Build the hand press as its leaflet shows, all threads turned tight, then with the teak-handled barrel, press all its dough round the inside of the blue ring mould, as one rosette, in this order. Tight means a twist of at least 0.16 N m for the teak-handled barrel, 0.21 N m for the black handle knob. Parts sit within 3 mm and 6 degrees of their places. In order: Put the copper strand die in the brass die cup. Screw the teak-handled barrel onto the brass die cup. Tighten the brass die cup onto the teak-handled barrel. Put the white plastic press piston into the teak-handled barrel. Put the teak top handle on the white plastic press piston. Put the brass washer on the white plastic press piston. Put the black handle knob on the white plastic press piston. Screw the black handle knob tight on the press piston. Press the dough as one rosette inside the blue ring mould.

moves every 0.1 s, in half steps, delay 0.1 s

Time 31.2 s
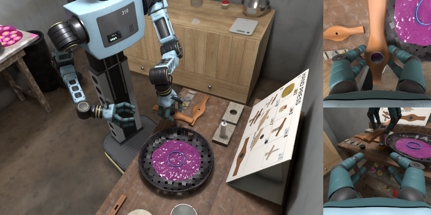C546 R450716447597524500500500400055t519464631i519535631m481535631r481464631e363675511 L497709441518598498442509419045t519530630i519469631m481468631r481531631e499676514

L496506502
L493502503
L493502503499500502500
L495502501499500506500
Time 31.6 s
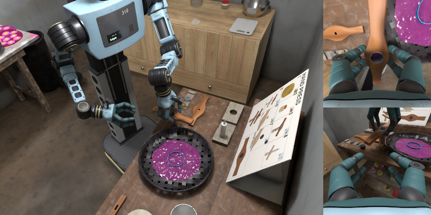C546 R449716447597524500500500400055t519464631i519535631m481535631r481464631e363675511 L496710441519598498442509419044t519530630i519469631m481468631r481531631e499676515

L502502501500500512500
L511504502500500519500
L518504502502500524500
L522506502502500527500
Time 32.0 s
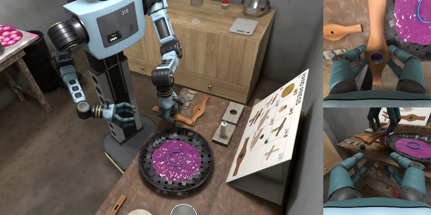C546 R449716447597524500500500400055t519464631i519535631m481535631r481464631e363676511 L497711441510599498441504419045t519530630i519469631m481468631r481531631e499677515

L518504502
L512502500500500512500
hold
hold
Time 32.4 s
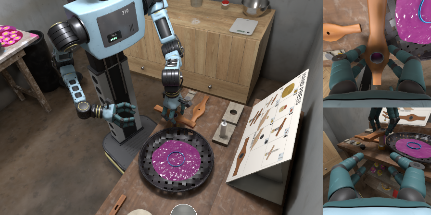C546 R450716447597524500500500400055t519464631i519535631m481535631r481464631e363675511 L499712440501600499441500419045t519530630i519469631m481468631r481531631e500676515

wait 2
L499504502t500485496i501525493m501527492r501474492
L499508502500504500500t500481495i501530490m501532489r501469489
L498510503500526500500i501531490m501533489r501468489
L499512502500556500500r501469489
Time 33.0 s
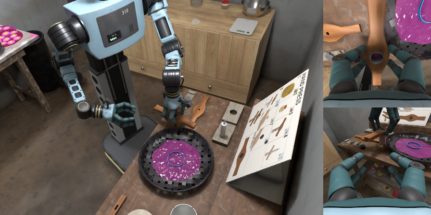C546 R449716447597524500500500400055t519464631i519535631m481535631r481464631e363675511 L499712440501600499438500421043t519529630i519470631m481469631r481530631e500676515

L498512503500594500500i501531489r501469489
L500512504500622500500i501531489r501469489e541488509
L500510504500640500500e549484509
L500510504500648500500e549480509
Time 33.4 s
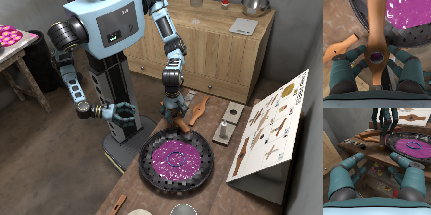C546 R449716447597524500500500400055t519464631i519535631m481535631r481464631e363676511 L499712440501600498405500468043t519529630i519470631m481469631r481530631e506674515

L501510505499650502500e545478507
L502510504499650502500e542476504
L502510504500652500500
L502510504500652500500
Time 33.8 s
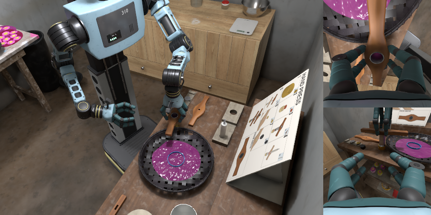C546 R449716447597524500500500400055t519464631i519535631m481535631r481464631e363676511 L499712440499600498412500547043t519529630i519470631m481469631r481530631e513670516

L502510504500652500500
L504510505502652501500
L505510503502652501500
L505510503502652501500
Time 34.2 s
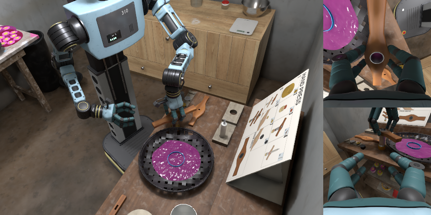C546 R449716447597524500500500400055t519464631i519535631m481535631r481464631e363676511 L499712441498600499475500597043t519529630i519470631m481469631r481530631e517666515

L503510502500650500500
L503510502500650500500
L504510500500652500500
L504510500502652501500
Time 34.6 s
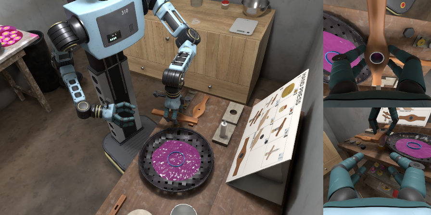C546 R449716448597524500500500400055t519464631i519535631m481535631r481464631e363676511 L499712441499600500554500584043t519529630i519470631m481469631r481530631e520661514

L504510500502652501500e517470492
L504510500502652501500e514470492
L503510499500652500500e513472494
L503510499500652500500i501531490m501532489r501469489
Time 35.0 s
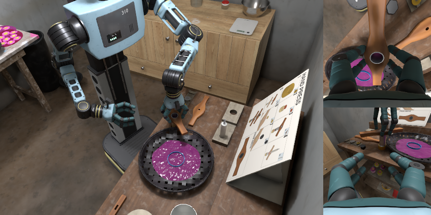C546 R449716448597524500500500400055t519464631i519535631m481535631r481464631e363676511 L499712441500600502599500517043t519529630i519470631m481469631r481530631e523657513

L503510499500652500500i501531490m501532489r501469489
L503510499500652500500i501531490m501532489r501469489
L501510498500652500500i501531490m501532489r501469489
L500510500500648500500i501531490m501532489r501469489
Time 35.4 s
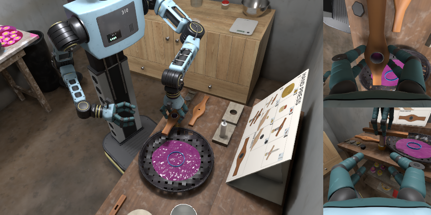C546 R449716448597524500500500400055t519464631i519535631m481535631r481464631e363675511 L499712441501600501579500439043t519529630i519470631m481469631r481530631e524653512

L500510500500632500500t499482495i501531490m501532489r501469489
L500510500500610500500i501531490m501532489r501469489
L500510500500574500500i501531489m501532488r501469489
L500510500500542500500i501531489m501533488r501469489
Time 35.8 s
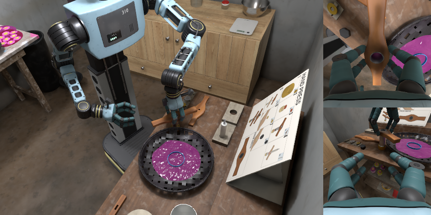C546 R449716447597524500500500400055t519464631i519535631m481535631r481464631e363675511 L500712441501600500528500404043t519529630i519470631m481469631r481530631e525651511

Li501531489m501533488r501469489
Li501531489m501532489r501469489
Li501531489m501532489r501469489
Li501531489m501532489r501469489
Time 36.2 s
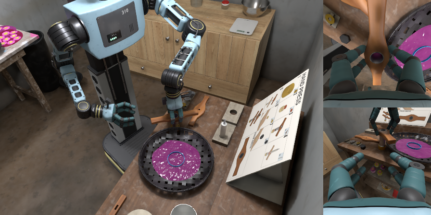C546 R449716447597524500500500400055t519464631i519535631m481535631r481464631e363675511 L500712440501600500520500402043t519529630i519470631m481469631r481530631e525650511

L499508502i502531489m501532489r502469489
L499500502i502531489m502532489r502469489
L499492502500496500500i502531490m502532489r502469489
L499488502500472500500i502531489m502532488r502469489
L499488502501444498500i502531489m502532488r502469489
L496488502501408498500i502531490m502532489r502469489e497502498
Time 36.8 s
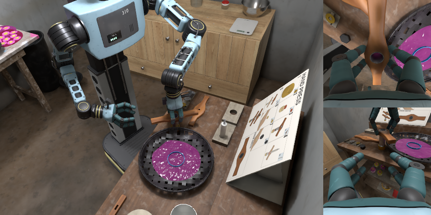C546 R450716447597524500500500400055t519464631i519535631m481535631r481464631e363676511 L500712440501600501527500404043t519529630i519470631m481469631r481530631e525651512

L495492504500382500500i502531490m502532489r502469489
L494496506500364500500i502531489m502532488r502469489
L493498507500356500500i502531489m502532488r502469489
L492496509501352498500i502531489m502532488r502469489
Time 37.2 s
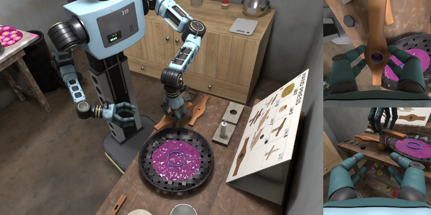C546 R449716447597524500500500400055t519464631i519535631m481535631r481464631e363676511 L499711441501600502579500438043t519529630i519470631m481469631r481530631e525653512

L489498510501352498500i502531489m502532488r502469489
L489496510500352500500i502531489m502532488r502469489
L488498512500352500500i502531489m502532488r502469489
L486496512500352500500i502531489m502532488r502469489
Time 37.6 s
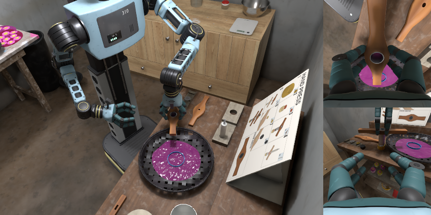C546 R450716447597524500500500400055t519464631i519535631m481535631r481464631e363676511 L497711442499600502597500525043t519529630i519470631m481469631r481530631e523657513

L487498513500352500500i502531489m502532488r502469489e489526510
L486498512500352500500i502531489m502532488r502469489
L486498512500350500500i502531489m502532488r502469489
L484496511500350500500i502531489m502532488r502469489
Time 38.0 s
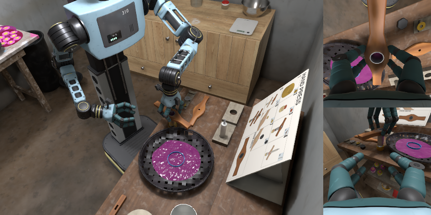C546 R450716447597524500500500400055t519464631i519535631m481535631r481464631e363675511 L495711444498600501548500587043t519529630i519470631m481469631r481530631e521662515

L483496513500350500500i502531489m502532488r502469489
L483498513500352500500i502531489m502532488r502469489
L483498513500352500500i502531489m502532488r502469489
L486498512500352500500i502531489m502532488r502469489
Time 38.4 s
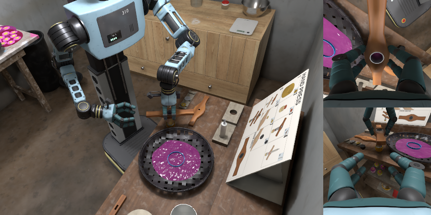C546 R450716447597524500500500400055t519464631i519535631m481535631r481464631e363675511 L493711445498600499479500598043t519529630i519470631m481469631r481530631e517668518

L487498511500352500500i502531489m502532488r502469489
L487498511502350501500i502531489m502532488r502469489e463534508
L488498509500350500500i502531489m502532488r502469489e459532506
L490498508501350498500i502531489m502532488r502469489e456532506
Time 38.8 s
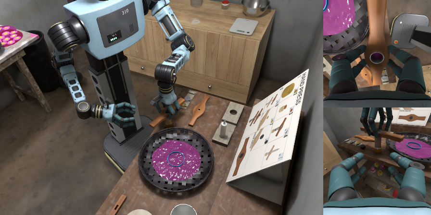C546 R450716447597524500500500400055t519464631i519535631m481535631r481464631e363676511 L491711446498600498414499551043t519529630i519470631m481469631r481530631e511674519

L490498508501352498500i502531489m502532488r502469489e450532505
L491500506501352498500i502531489m502532488r502469489e446530504
L491500506500356500500i502531489m502532488r502469489e444528503
L494502506500370500500i502531489m502532488r502469489e447522503
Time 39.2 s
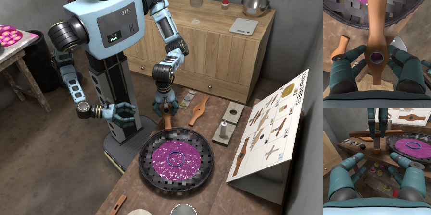C546 R450716447597524500500500400055t519464631i519535631m481535631r481464631e363676511 L490711447500600498404500473043t519529630i519470631m481469631r481530631e502679520

L497504505500392500500i502531489m502532488r502469489e455518501
L498510503501428498500i502531489m502532488r502469489
L499512502501466498500i502531489m502532488r502469489
L499510502500510500500i502531489m502532488r502469489
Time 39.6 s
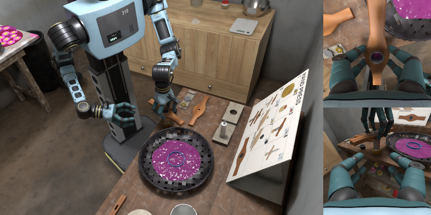C546 R450716447597524500500500400055t519464631i519535631m481535631r481464631e363676511 L489712448501600499433500426043t519529630i519470631m481469631r481530631e497681520

L501510503500552500500i502531489m502532488r502469489
L501510503500592500500i502531489m502532489r502469489
L501510503500620500500i502531489m502532489r502469489
L501510503500638500500i502531489m502532489r502469489e557478507
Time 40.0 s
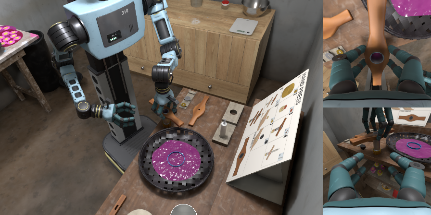C546 R449716447597524500500500400055t519464631i519535631m481535631r481464631e363676511 L489712448501600498415500447043t519529630i519470631m481469630r481530631e501680520

L500510504499646502500i502531489m502532489r502469489e559474503
L502510504499650502500i502531489m502532489r502469489e557472502
L502510504502652501500i502531489m502532489r502469489e551470501
L502510504502652501500i502531489m502532489r502469489e548468499
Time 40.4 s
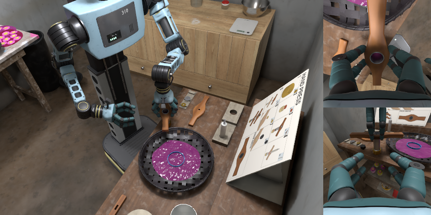C546 R449716447597524500500500400055t519464631i519535631m481535631r481464631e363676511 L489712448500600498402500522043t519529630i519470631m481469630r481531631e509676520

L502510504500652500500i502531489m502532489r502469489e544468497
L504510505499650502500i502530490m502532489r502469489e542468497
L505510503501650503500i502530490m502532489r502469489e538466495
L505510503502650501500i502530490m502532489r502469489
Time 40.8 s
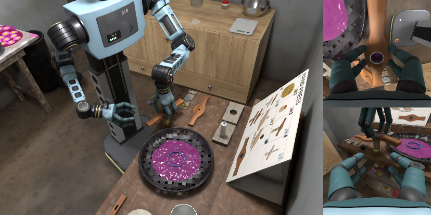C546 R449716447597524500500500400055t519464631i519535631m481535631r481464631e363676511 L489712448498600499449500586043t519529630i519470631m481469630r481531631e516670519

L505510503502652501500i502531489m502532489r502469489
L505510503500652500500i502530489m502532489r502469489
L506510501500652500500i502530489m502532489r502469489
L506510501500650500500i502530490m502532489r502469489
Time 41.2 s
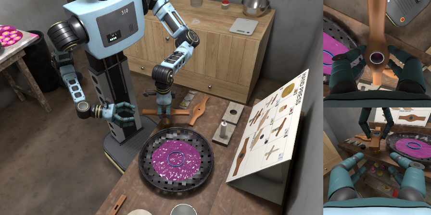C546 R449716447597524500500500400055t519464631i519535631m481535631r481464631e363676511 L489713448498600500528500596043t519529630i519470631m481469630r481531631e520665517

L504510500502650501500i502530490m502532489r502469489
L504510500502650501500i502530490m502532489r502469489
L504510500502652501500i502530490m502532489r502469489
L504510500500652500500i502530490m502532489r502469489
